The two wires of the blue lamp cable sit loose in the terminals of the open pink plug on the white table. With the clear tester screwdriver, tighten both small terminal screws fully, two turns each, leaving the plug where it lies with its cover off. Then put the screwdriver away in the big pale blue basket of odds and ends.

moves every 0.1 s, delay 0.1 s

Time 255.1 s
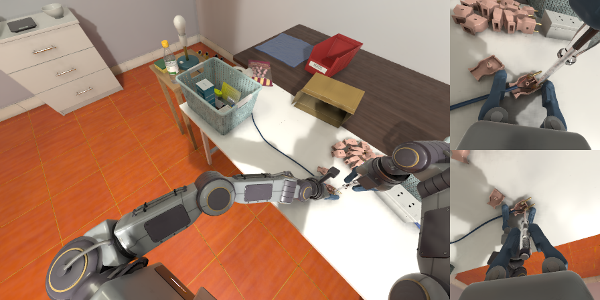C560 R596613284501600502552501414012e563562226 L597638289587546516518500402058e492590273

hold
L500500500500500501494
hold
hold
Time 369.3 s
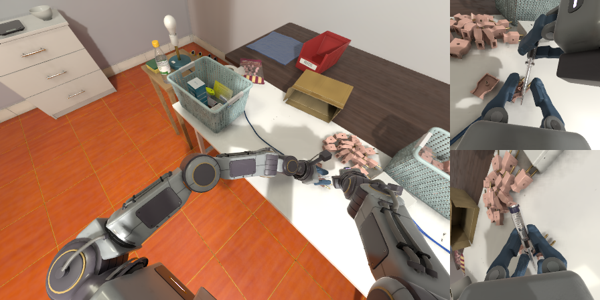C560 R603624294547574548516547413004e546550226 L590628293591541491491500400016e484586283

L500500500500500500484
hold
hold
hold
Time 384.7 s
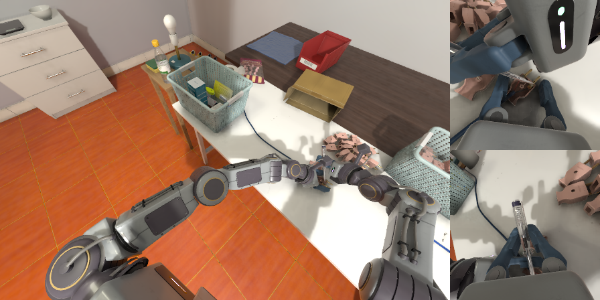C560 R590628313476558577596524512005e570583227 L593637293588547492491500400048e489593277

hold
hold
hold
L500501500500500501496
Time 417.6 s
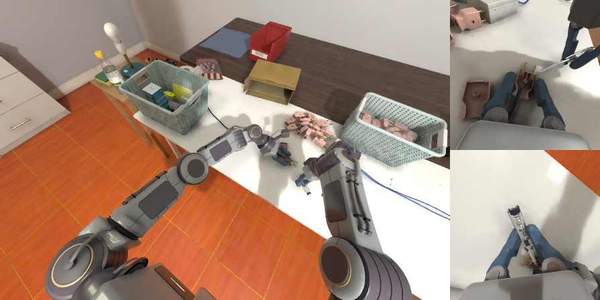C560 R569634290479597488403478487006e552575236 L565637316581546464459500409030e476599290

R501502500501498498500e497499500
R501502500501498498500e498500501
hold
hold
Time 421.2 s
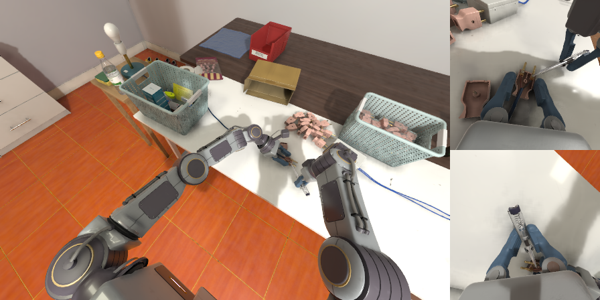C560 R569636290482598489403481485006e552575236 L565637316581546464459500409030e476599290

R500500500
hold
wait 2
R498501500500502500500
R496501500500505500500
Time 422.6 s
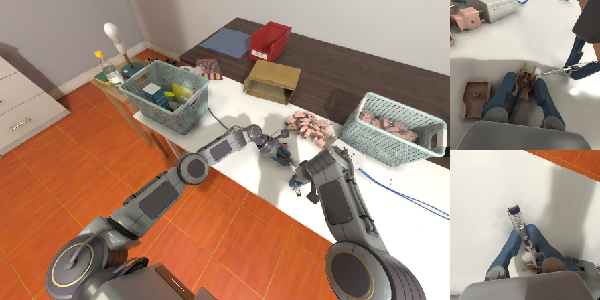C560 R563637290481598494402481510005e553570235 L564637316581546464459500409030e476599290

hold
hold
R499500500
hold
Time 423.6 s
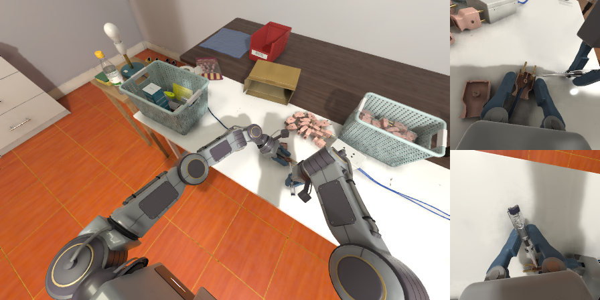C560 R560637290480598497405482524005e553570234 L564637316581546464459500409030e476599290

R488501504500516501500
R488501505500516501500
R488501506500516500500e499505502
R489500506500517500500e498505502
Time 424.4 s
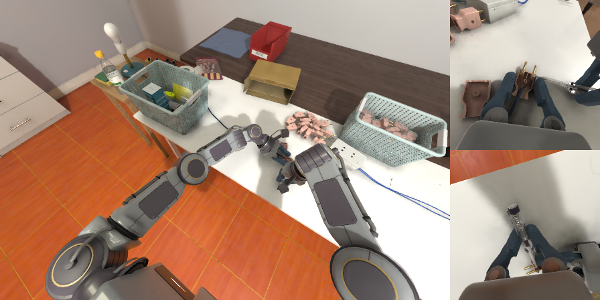C560 R553636294480598504420481557005e553571234 L564637316581546464459500409030e476599290

R498500502500503500500
hold
hold
R500500500
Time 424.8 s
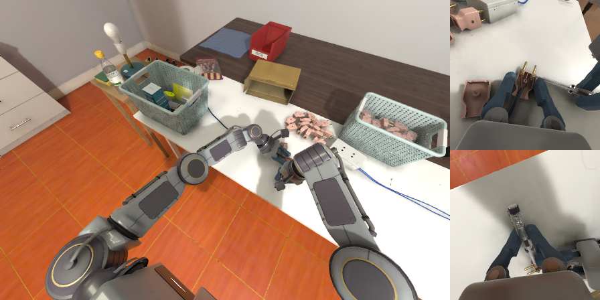C560 R552636295480598506423481561005e553571235 L564637316581546464459500409030e476599290

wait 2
R504500497500495500500
R507500495500490500500 L501501500500499501512
R507500495500490500500
hold
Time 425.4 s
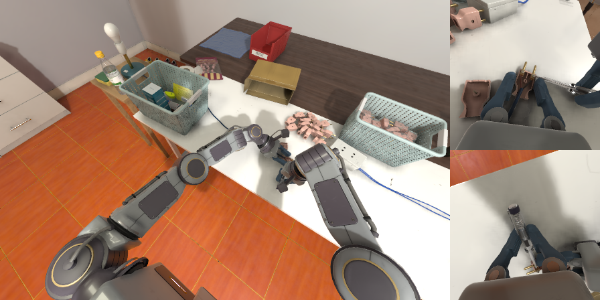C560 R553636294480598504419481556005e554571234 L565637316581547464459500409030e476599290

L501501499500500500500
L500501500
hold
hold
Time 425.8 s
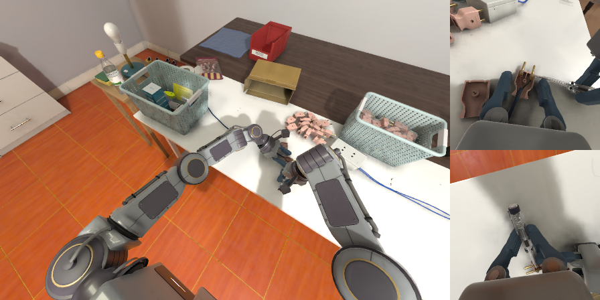C560 R554636293480598504418481553005e554570234 L565637316581547464459500409042e476599290

R502500499499497500500
R504500498499495501500 L500501500
R507499497498490501500 L499501499
R508498496498487501500
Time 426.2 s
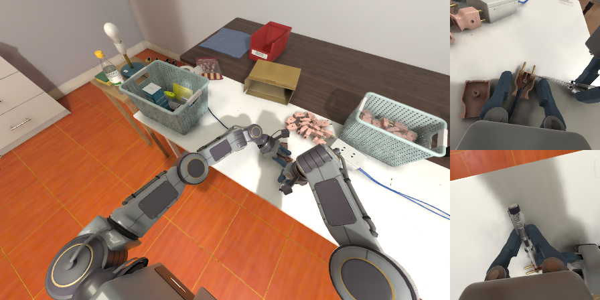C560 R554636293479598502416481550005e553571234 L565637316581547464459500409042e476599290

R508498495498487500500 L498501499
R507499496499490500500 L498501499
R504500497499494500500
hold
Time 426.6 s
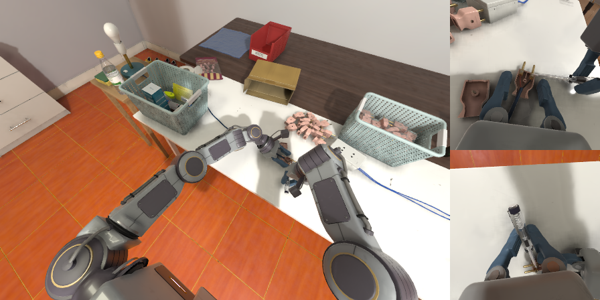C560 R557636291479598497410481538005e552571235 L564637315581547464459500409042e474598291

hold
hold
L498501499500500500497
R500501499500499500500
R504502498500494500500
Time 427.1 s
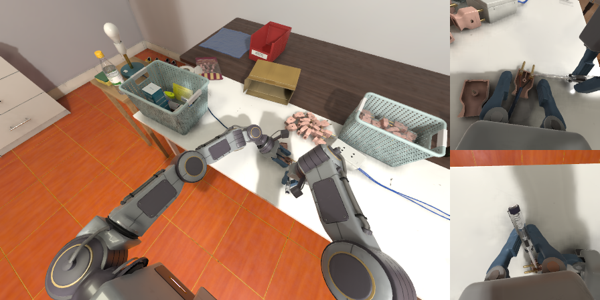C560 R557636291479598497409482537005e551571235 L564637315581547464459500409042e474598291

R508502496500489500500 L498501500
R509501496500488500500 L498501500
R506500497500490500500 L497501500
R503500499
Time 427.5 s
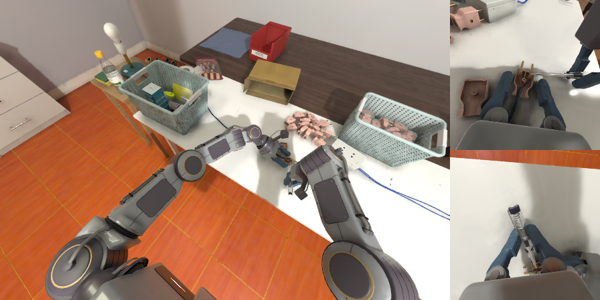C560 R560636290479598495406482528005e552571235 L564637315581547464459500409039e474597292

hold
hold
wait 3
R498501500
hold
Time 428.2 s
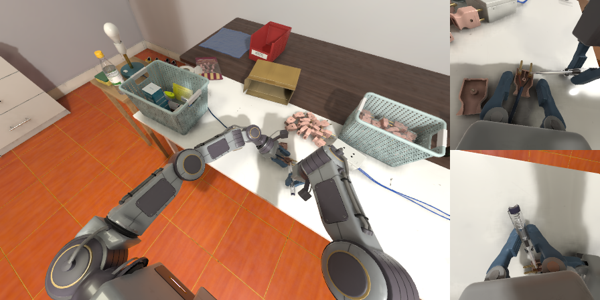C560 R561636290480598494405482524005e551571235 L564637315581547464459500409039e473597292

hold
hold
L499501501500500501495
L500501502500500501490
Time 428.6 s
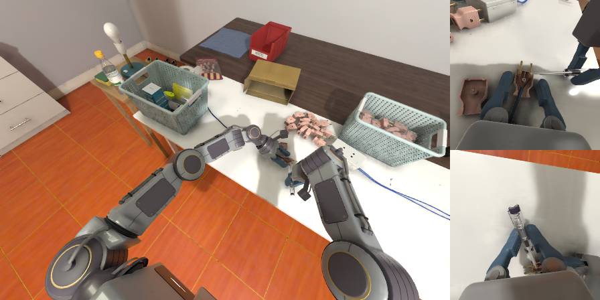C560 R560636290480598494405482524005e551571235 L563637315581547464459500409039e473597292

hold
L499501500500500500496
hold
L499501500500500500490
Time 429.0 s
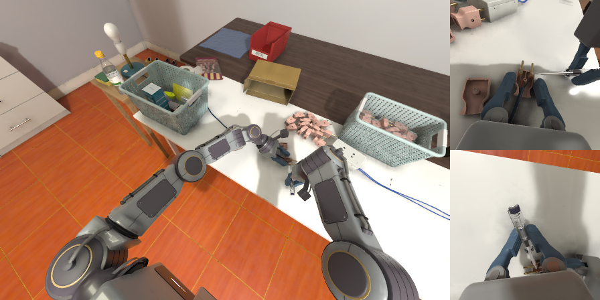C560 R560636290480598494405482524005e551571235 L564637316581547464459500409031e474597291

L499501500500500500490
L499501500500500500490
hold
hold
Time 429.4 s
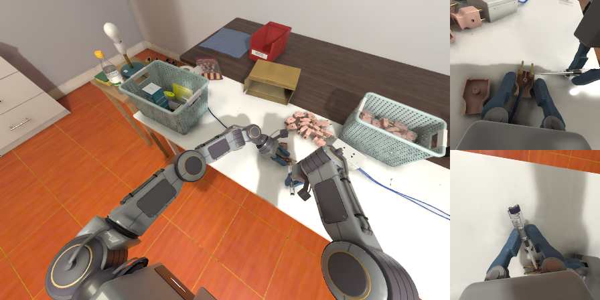C560 R560636290480598494405482523005e551571235 L564637316581547464459500409030e474597292

hold
hold
hold
R497500500500503500500
R495500501500506500500
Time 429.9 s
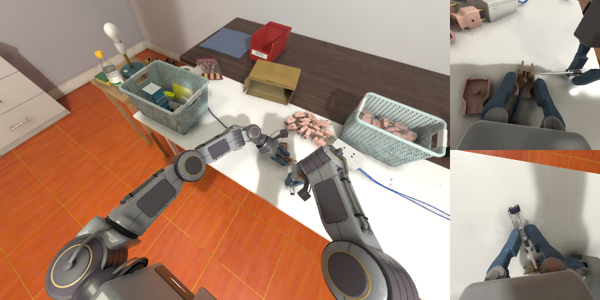C560 R560636290480598494405482523005e551571235 L564637316581547464459500409030e474597292

R491500502500511500500
R489500503499515501500
R487500505500517501500
R487501506500518500500e497505502
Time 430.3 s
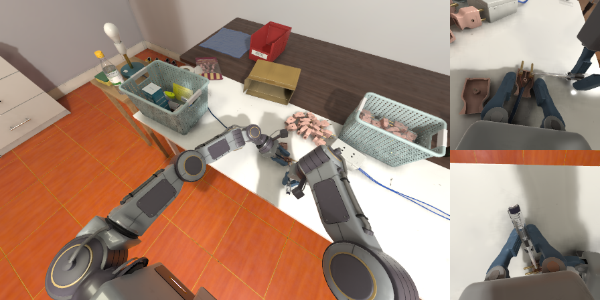C560 R557636291479598496409481536005e552571235 L564637316581547464459500409030e474597292

R487501506500518500500
R487501506500518500500
R488500507500518501500
R489500508500518501500
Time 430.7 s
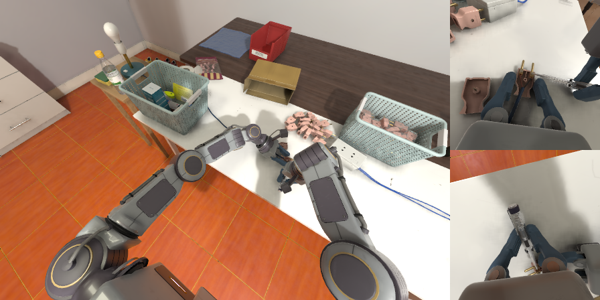C560 R553636293479598501418481555005e551572236 L563637316581547464459500409030e474597292

R491500508500515500500
R494500507500512500500
R496500504500508500500
hold
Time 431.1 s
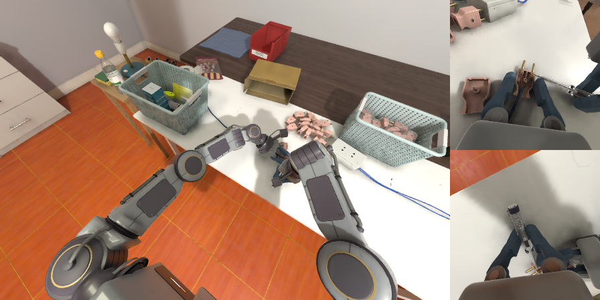C560 R550636296479598505429481567005e550573236 L563637316581547464459500409030e474598292

R500500501
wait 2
R500500502499502500500
R498500503499505501500
R497499505499508501500e496501502
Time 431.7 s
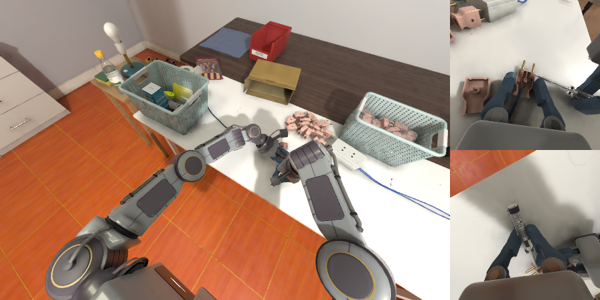C560 R549636296479598505430481569005e550573237 L563637316581547464459500409030e474598292

R496499506499510501500
R496499506499509501500
R497499505499508501500
L501501499
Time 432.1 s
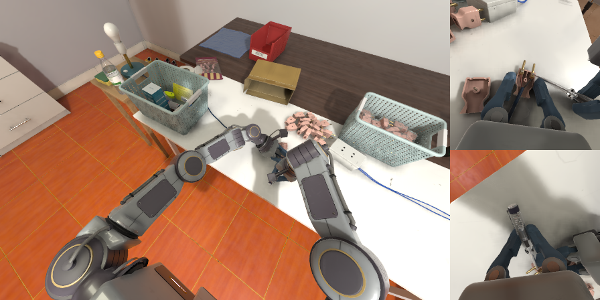C560 R548636298478597506437481575005e548574237 L563637316581547463459500409030e474598292

R500500502500503500500
hold
hold
hold
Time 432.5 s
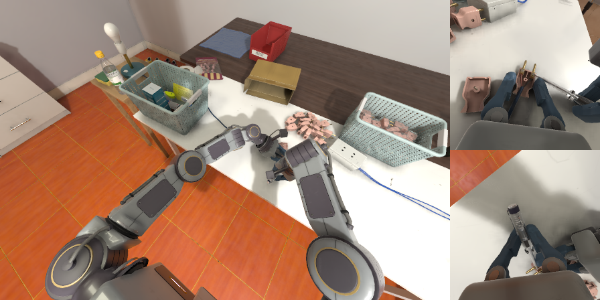C560 R547636298477597506440481578005e547574238 L563637316581547464459500409029e474598291

R504501497500495500500
R507501494500490500500
R508501493500488499500
R506500495500491499500
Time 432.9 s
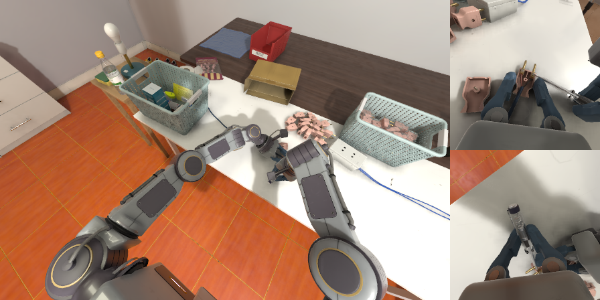C560 R548636298477597505437481575004e548574237 L563637316581547464459500409029e474597292

R503498497500495500500
R501497499
R501496499
R500494499500499500500 L500501499500500500515
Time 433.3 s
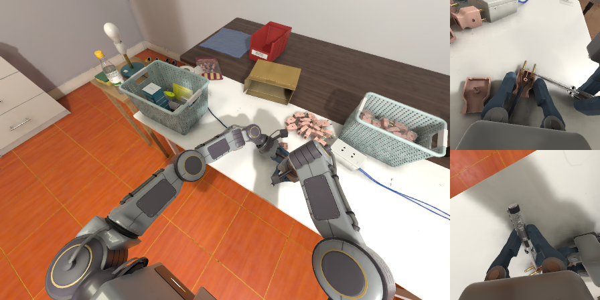C560 R550636296477597504431481570004e549573237 L563637316581547464459500409029e474597292

R502492498500497500500
R503490495500494500500
R504487489500490500500
R504484483499488500500
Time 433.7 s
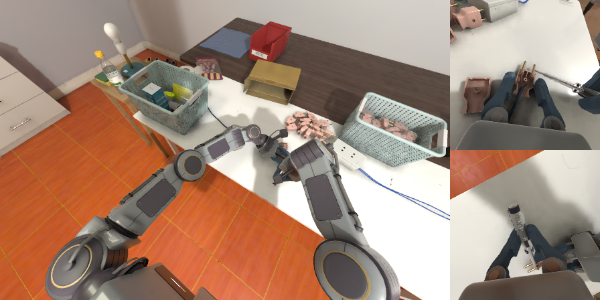C560 R550633296477597503429481567004e549571236 L563637316581547464460500408035e474597292

R504484479499487500500
R503485478499488500500
R502488482500491500500
R501491487500494500500
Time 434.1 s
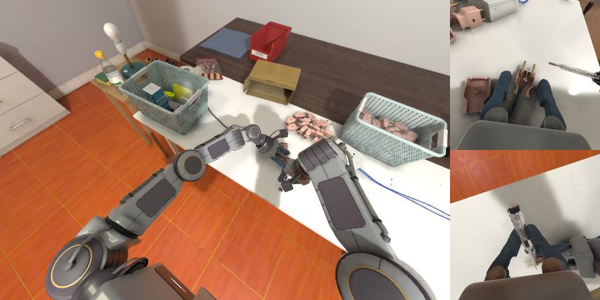C560 R551628290477597499420481556004e553565232 L563637316581547464460500409044e474597292

L500499499
L500497499
L500494499
L499490501
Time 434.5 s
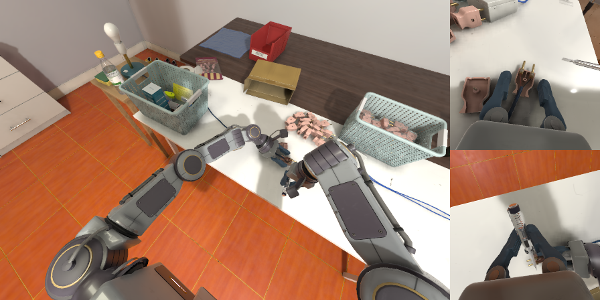C560 R552626287477597498417481552004e555562230 L563637316581547464459500409044e473597292

L499489501
L499488501
L499491500
L499493500
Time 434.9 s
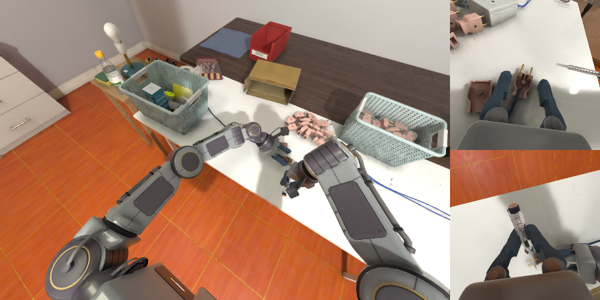C560 R552625287477597498417481552004e555562230 L563633316581547464460500409044e472594293

hold
hold
hold
hold
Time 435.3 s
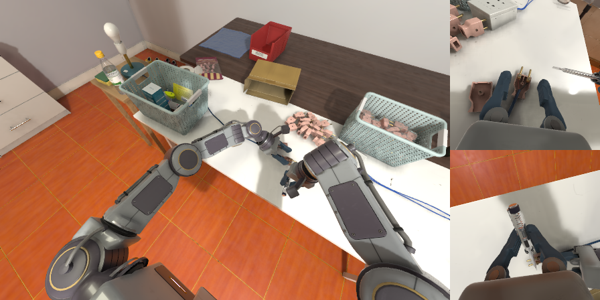C560 R552626287477597498417481552004e555562230 L563631316581547464460500409044e472592294

hold
hold
R501500500
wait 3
R501498499 L499496501
R504495497 L498490501
R508491495 L494481501
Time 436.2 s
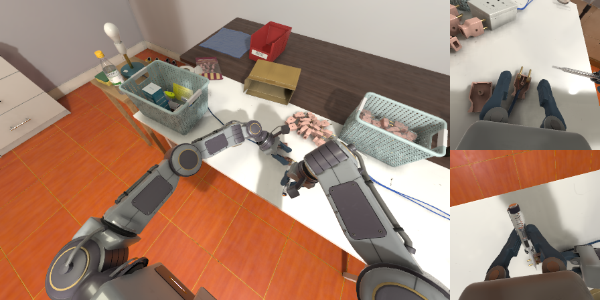C560 R552625287477597498417481552004e555562230 L563631316581547464459500409044e472592294

R512488492499501500500 L490475499500500501500
R517488489498504500500 L479473497500498502500
R520490487497507499500 L466475493501496503500
R525493486497510499500 L452480488501493504500e451438506
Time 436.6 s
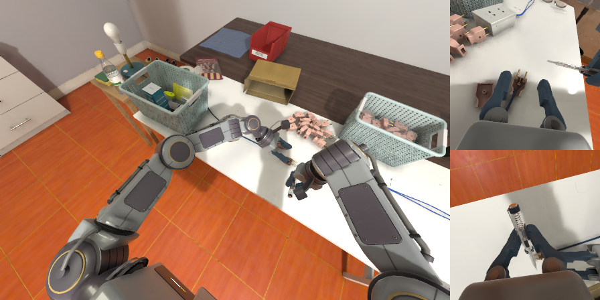C560 R556622284477597498417482553004e557559228 L560624316581547465460500408044e466583297

R526496484496512498500 L441484484501492505500
R529498483495514498500 L436487482500491506500
R529498483495515498500 L435488481501491506500
R530498484495515498500e509496491 L435488481501491506500
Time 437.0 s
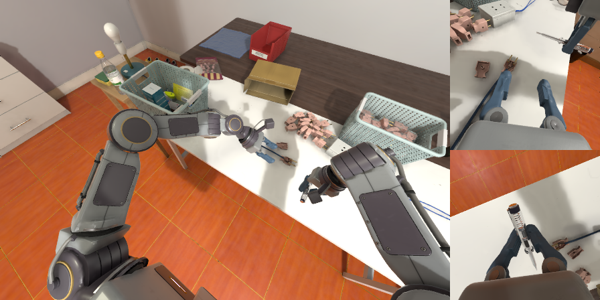C560 R565620279478598497425485565004e561558225 L542617311581552474469500405044e448562297

R530498484495515498500e508494490 L435487481501491507500
R530499483495515498500e507496492 L435488481501491507500
R529499483495515498500 L435488481501491507500
R529498483496515498500 L437488482501491506500
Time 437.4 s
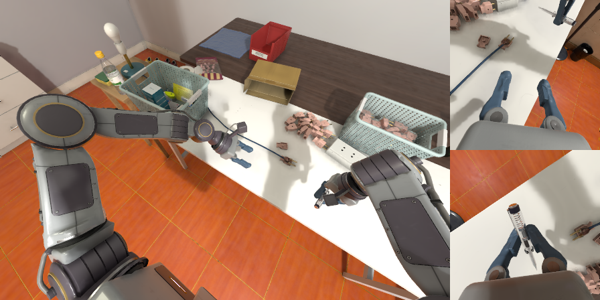C560 R575620273479598495438491578004e564556222 L519613305580558484481500402044e427549290

R529498484496515498500 L443489483500492506500e442493464
R527498485496514498500 L457493485500494505500e437529484
R524499487496512498500 L470495490500496504500e443550498
R520499490496510499500 L481497495e460547504
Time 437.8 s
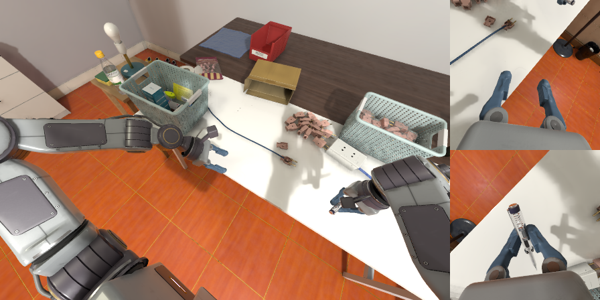C560 R585619268480598494453496588004e566556221 L499609299578563493491500400044e406548279

R516499492497508499500 L489498499e481525502
R511499495498505499500
hold
R502500499
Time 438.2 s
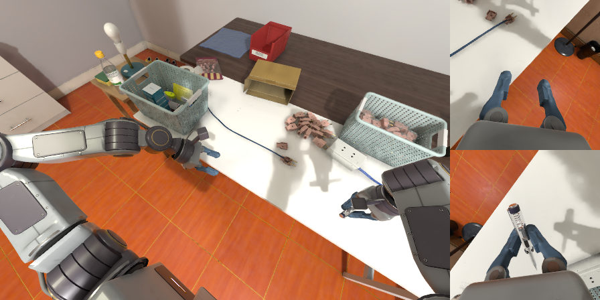C560 R591618264480598493462499593004e566558221 L494608298577564494493500400044e396560281

hold
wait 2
R500498500 L500499500
R500494500e500494500 L499494500e499495499
R500487500e500487500 L500487500e499487499
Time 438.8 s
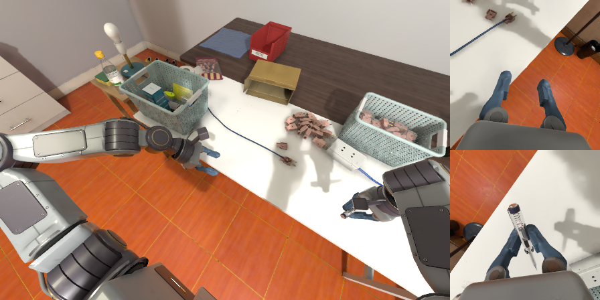C560 R591618264481598492463500593004e566558221 L494608298576564494493500400044e396560281

R500479500e499480500 L500478500e500479499
R500471500e497475501 L500471501e500475499
R500469500e497473501 L500470501e499474499
R500472500e499473501 L500472500e500474499
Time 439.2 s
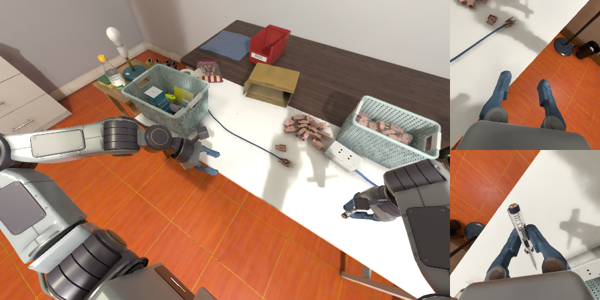C560 R593617264481598492462500593004e568557221 L496607297576564495493500400044e398559278

R500475500e500474500 L500475500e500474500
R500475500e500475500 L500475500e500474500
R500475500e500475500 L500475500e500475500
R500475500e500475500 L500475500e500475500
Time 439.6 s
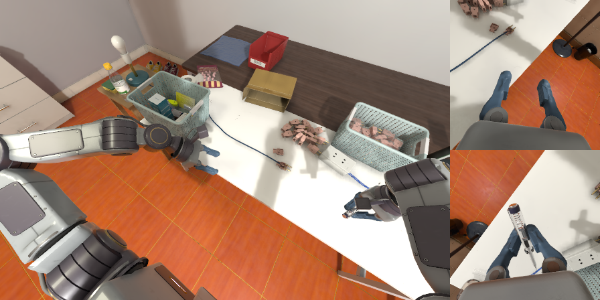C562 R588617261481598492464500593004e562557218 L491607296576564494492500400044e393559278

R500475500e500475500 L500475500e500475500
R500476500e500475500 L500475500e500475500
R500476500e500476500 L500476500e500476500
R500477500e500476500 L500477500e500477500
